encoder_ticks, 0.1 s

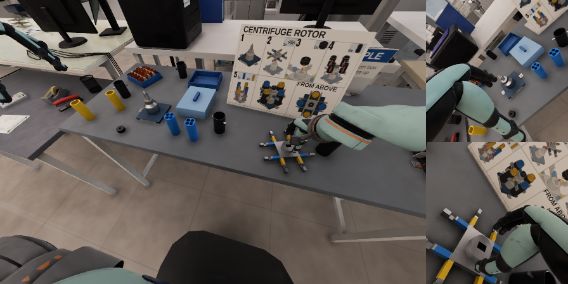R joints 106 67 -95 125 -144 72 -116, 503 -130 62, 0 0 -100, 98 17 0, 57, tips 12 5 104, 18 74 106, 3 74 105. L joints -26 95 91 120 150 -125 79, 319 389 324, 0 0 -100, -100 0 0, 81, tips 13 10 103, 18 -89 104, 3 -90 105. Torso joints 182. Base. Camera 177 24 440, 56 20 -80, 26 -96 -5
3251,2813,971,3473,406,2872,729,57,12,5,104,18,74,106,3,74,105,1753,3131,3089,3418,3758,621,2943,81,13,10,103,18,-89,104,3,-90,105,182,0,0,2048

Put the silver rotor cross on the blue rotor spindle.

3246,2810,970,3473,399,2872,735,57,12,4,104,18,74,106,3,75,105,1753,3131,3088,3418,3757,621,2943,81,13,10,103,18,-89,104,3,-90,105,182,0,0,2048
